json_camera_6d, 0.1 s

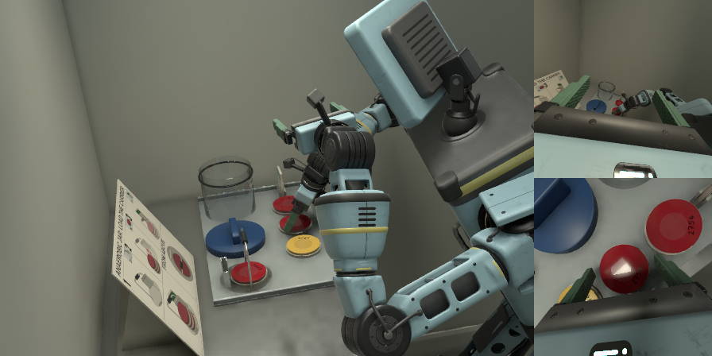R 77 107 2069, -35 74 57, 34 -47 81, 104. L 77 -119 1475, -31 -35 88, 93 -29 21, 110. Base. Camera 1098, -10 -88 -46
{"right": {"position": [0.077, 0.107, 2.069], "rotation": [-0.870, -0.484, 0.090, 0.344, -0.468, 0.814], "gripper": 0.104}, "left": {"position": [0.077, -0.119, 1.475], "rotation": [-0.184, -0.889, -0.419, 0.933, -0.292, 0.209], "gripper": 0.110}, "base": [0.000, 0.000, 0.000]}

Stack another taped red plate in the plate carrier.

{"right": {"position": [0.077, 0.112, 2.070], "rotation": [-0.870, -0.484, 0.089, 0.343, -0.468, 0.814], "gripper": 0.104}, "left": {"position": [0.077, -0.119, 1.475], "rotation": [-0.184, -0.889, -0.419, 0.933, -0.292, 0.209], "gripper": 0.110}, "base": [0.000, 0.000, 0.000]}
